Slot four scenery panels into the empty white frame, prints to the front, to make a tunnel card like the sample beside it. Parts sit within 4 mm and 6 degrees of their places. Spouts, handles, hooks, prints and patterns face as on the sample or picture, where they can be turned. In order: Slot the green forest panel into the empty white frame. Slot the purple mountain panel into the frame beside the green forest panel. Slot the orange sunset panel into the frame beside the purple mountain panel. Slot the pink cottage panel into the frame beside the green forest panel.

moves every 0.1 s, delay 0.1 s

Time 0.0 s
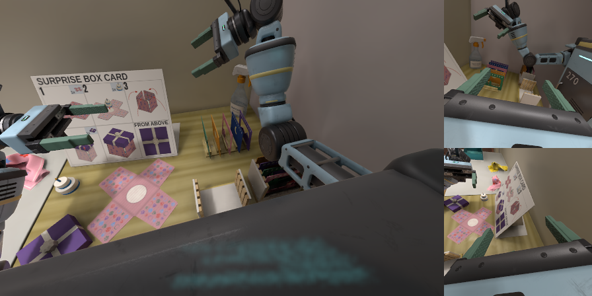C550 R480541373414550511492466594110e541573319 L431554318596508526526494404110e381596242

hold
B499501499
B497505497
B494510493
B490514490
B487519487
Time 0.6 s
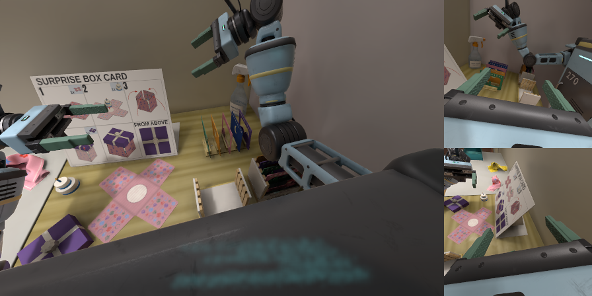C550 R480541373414550511492466594110e540573318 L431554317596508526526494404110e381596241

B484523484
B482527481
B479530479
B478533478
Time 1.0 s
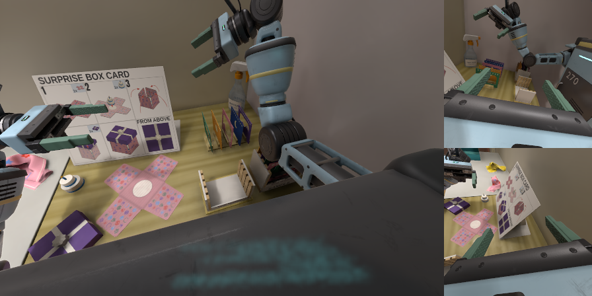C550 R480541373414550511492466594110e540573317 L431554317596508526526494404110e380596241

B477535476
B476537474
B475538474
B474538474
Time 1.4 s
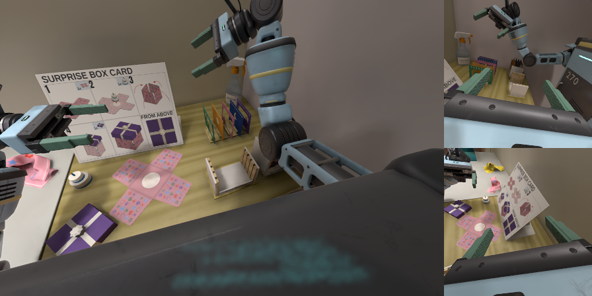C550 R480541373414550511492466594110e540573317 L431554318596508525526494404110e380596241

B474538473
B475537474
B476536475
B477534476
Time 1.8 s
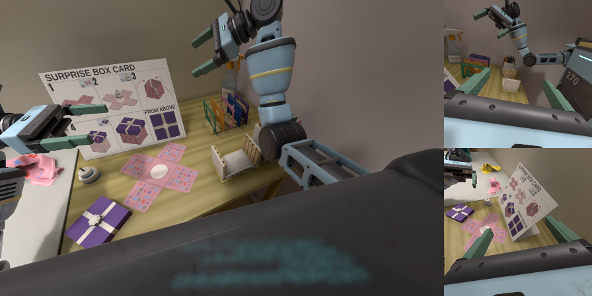C549 R480541373414550511492466594110e540573318 L431554318596507525526494404110e380596242

B479532478
B481528481
B484524483
B487520486
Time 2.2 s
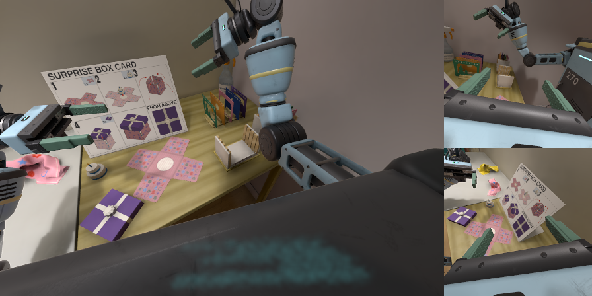C549 R481541373414550511492466594110e541573319 L431554318596507526526494404110e381596242

B489517488
B492512492
B495507495
hold
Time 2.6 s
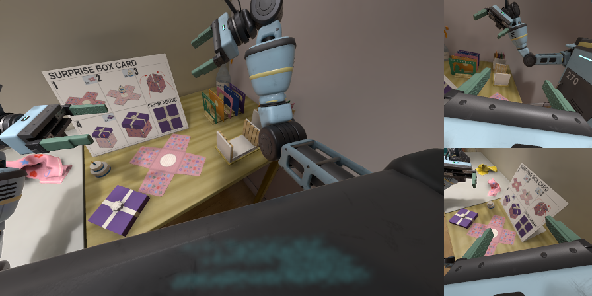C549 R481541373414550511492466594110e541573320 L431554318596507526526494404110e382596242

hold
hold
hold
hold
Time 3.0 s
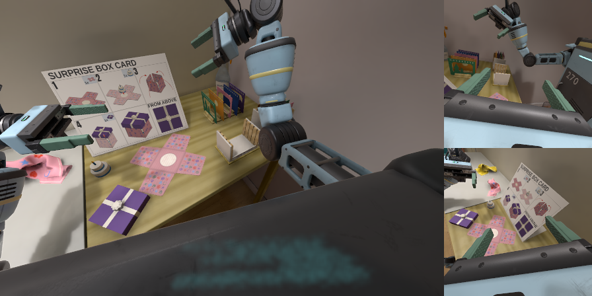C550 R480541373414550511492466594110e541573319 L431554317596508526526494404110e381596242

hold
R500500502501501500500
R500500505502502499500
R499500508504503498500
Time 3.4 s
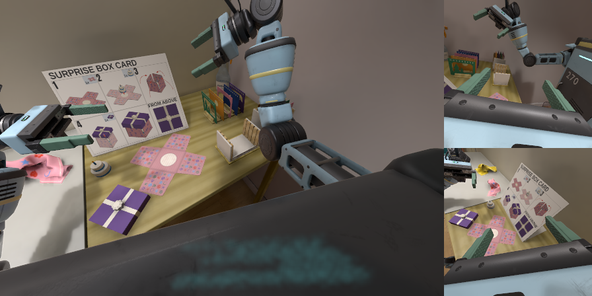C550 R480541373414550512493465594110e541573319 L431554318596508526526494404110e381596242

R498500511506504498500
R498500515508506497500
R499499520511507495500
R500497524513509494500
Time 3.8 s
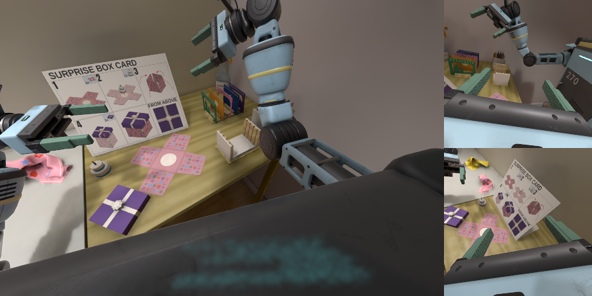C550 R480541380419552525498454589110e542572320 L431554318596508526526494404110e381596242

R501496527516510494500
R502494529518510493500
R504492531521511491500
R506488533524511489500
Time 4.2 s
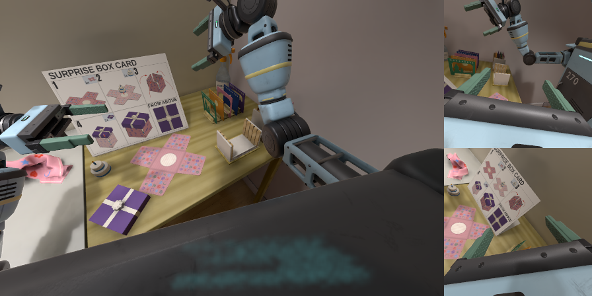C550 R480539391428551547504436577110e544569321 L431554318596508526526494404110e381596242

R509484533527511487500
R510478533529511485500
R511473530531511483500
R511467526534511481500
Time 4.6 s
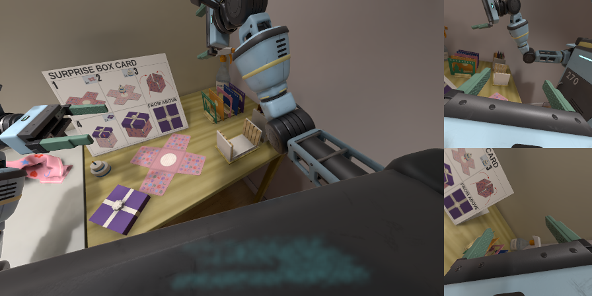C550 R484531405448539576498410545110e546566323 L431554318596508526526494404110e381596242

R509463522536510478500
R506459516538509476500
R502455508539508473500
R497454500540507470500
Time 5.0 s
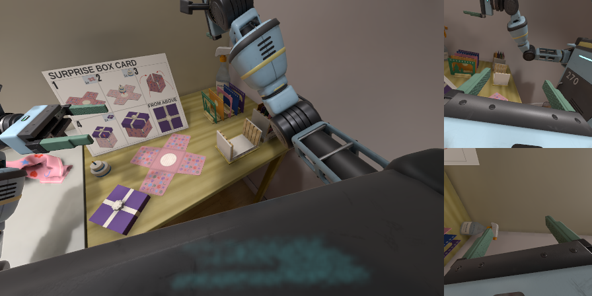C550 R488515413468506595468405495110e549562325 L431554318596508526526494404110e381596242

R489454492541506468500
R482460484541506466500
R474466477541505464500
R467475472541505462500
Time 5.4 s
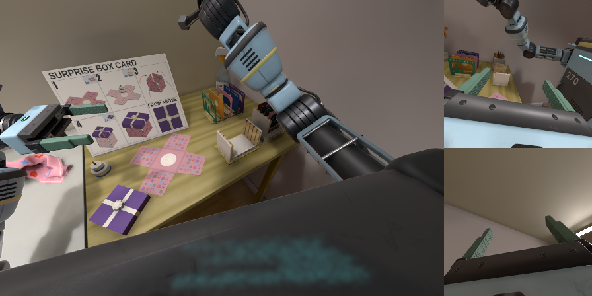C550 R482496409469464588427450454110e552559326 L431554318596508526526494404110e381596242

R462486468540504460500
R458499466539504459500e510490503
R457513468538503458500e511490502
R457528471538503456500e510491502
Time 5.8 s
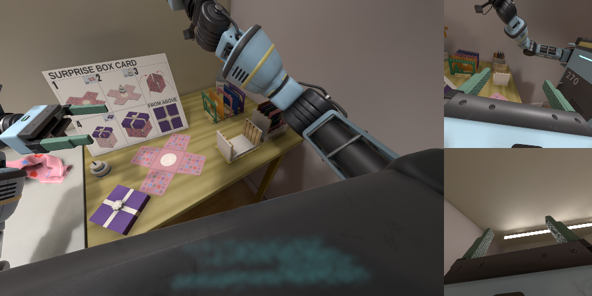C550 R465492395444445562417530453110e556555327 L431554317596507526526494404110e381596242

R462540476536503457500e510491502
R467553482534503457500
R475560488532503456500
R484566495530502457500e510490501
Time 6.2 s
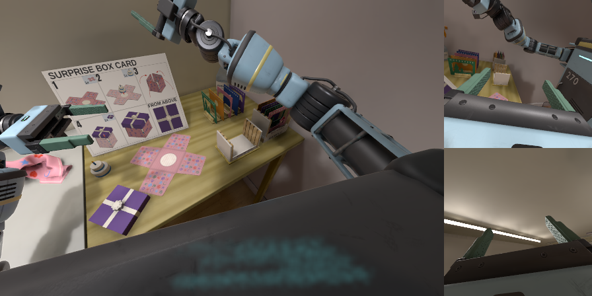C550 R449511386416465541457590489110e561550327 L431554317596508526526494404110e381596242

R495568503528502458500e508495500
R504572509526503459500e508496500
R514566514524503460500e509491500
R521563518522503462500e508492500
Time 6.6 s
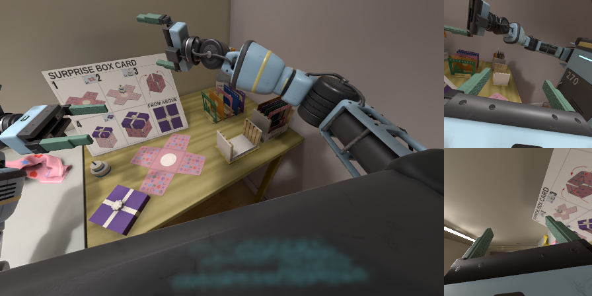C550 R448541388408506539518594529110e564548327 L431554317596508526526494404110e381596242

R528558521520503464500e508493500
R533551523518503466500e508494500
R536544523516503468500e507494500
R538539523514504470500e506494500
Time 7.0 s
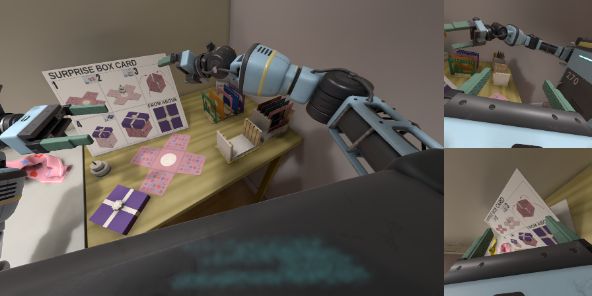C550 R462567398425542551566555552110e568545327 L431554317596507526526494404110e381596242

R537530521512504474500e506494499
R535524519511503477500e505496499
R532519517509502480500
R529515515507502483500
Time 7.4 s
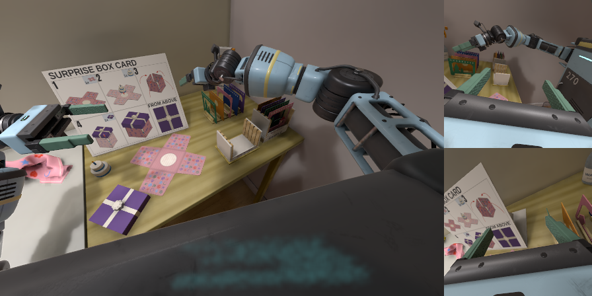C550 R476577406443555561581523554110e570544327 L431554318596508526526494404110e381596242

R524511512506503486500
R518507509505502489500
R512505505503501492500
R507502503501501496500
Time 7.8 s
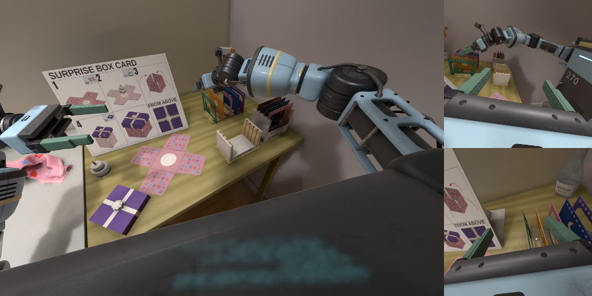C550 R485582410456560567585502553110e571542327 L431554318596508526526494404110e381596242

R503501501
hold
hold
R499500500500500500460
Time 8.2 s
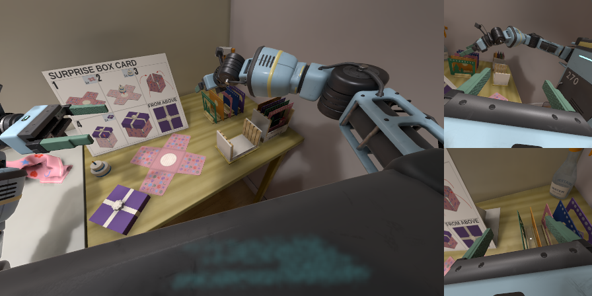C550 R487582411458560568585500552110e571542327 L431554318596507526526494404110e381596242

R499500501500500500460
R498500502500500500460
R497500504500500500460
R497501506500500500460
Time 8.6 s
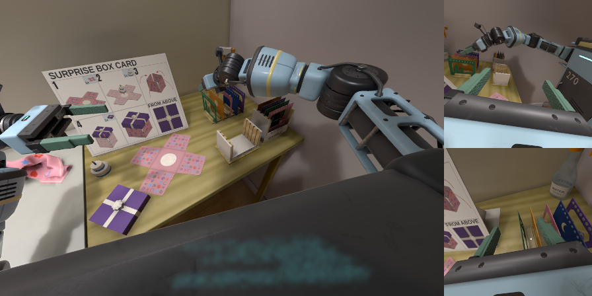C550 R486582411458560568585500552064e569542327 L431554318596508526526494404110e381596242

R496508508500500500463
R496517508
R496523507
R497524507
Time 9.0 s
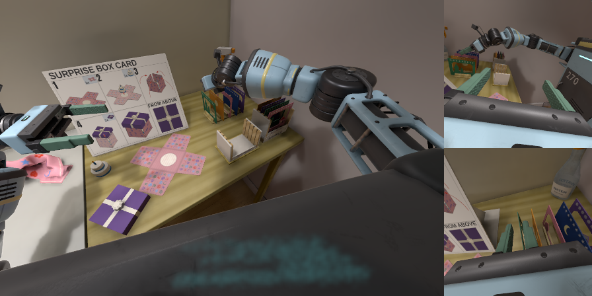C550 R485587415458561568585500552020e565546328 L431554318596508526526494404110e381596242

R498525504
R499524503
R499518501
R500510500
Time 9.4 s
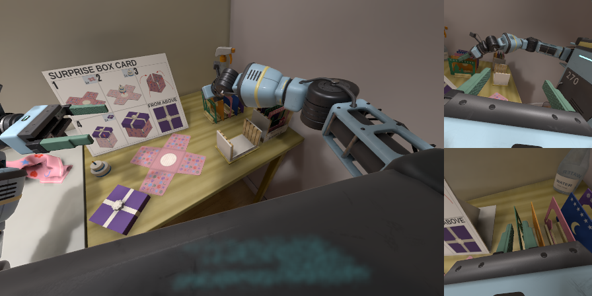C550 R484597416458560568585500552020e562552327 L431554318596508526526494404110e381596242

R500504500
hold
hold
R500500500500500500480
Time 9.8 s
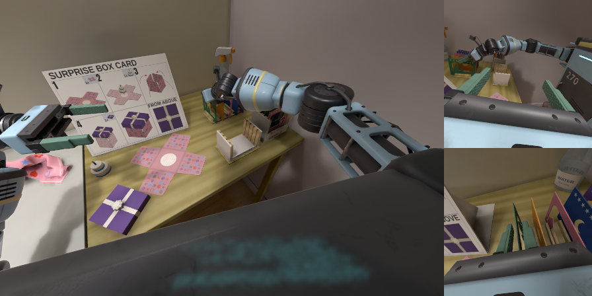C550 R484599416458560568585500552020e562552327 L431554318596508526526494404110e381596242

hold
hold
hold
hold
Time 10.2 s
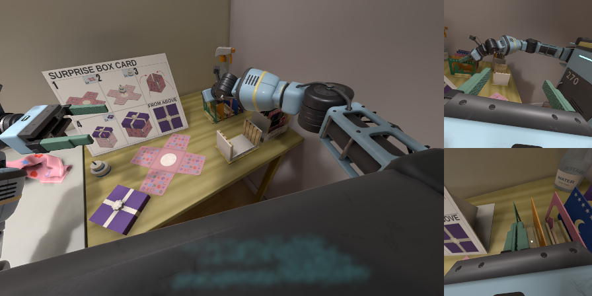C550 R484599416458560568585500552002e562552327 L431554318596508526526494404110e381596242

hold
R500491500
R500480500
R500466500
R500457500
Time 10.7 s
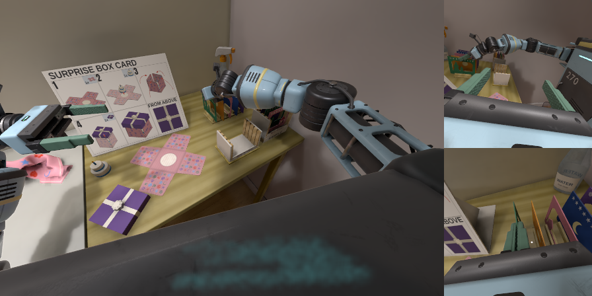C550 R484593416458560568585500552002e563549328 L431554318596507526526494404110e381596242

R500453500
R500456499500499500500
R502469496500497500500e507482500
R505484492500493500500
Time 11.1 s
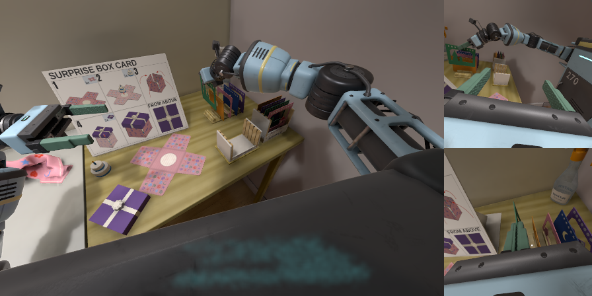C550 R484573416457560567584500554002e565540328 L431554318596507526526494404110e382596242

R510495483500486500500
R514497473500479500500
R518500466500473500500
R519500463500471500500
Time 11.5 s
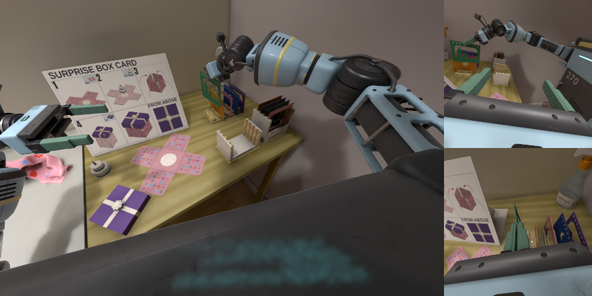C550 R488572407443560556570499571002e580541326 L431554317596507526526494404110e381596242

R520501461500470500500
R519500460499470500500
R520500460499470501500
R521500461500470501500
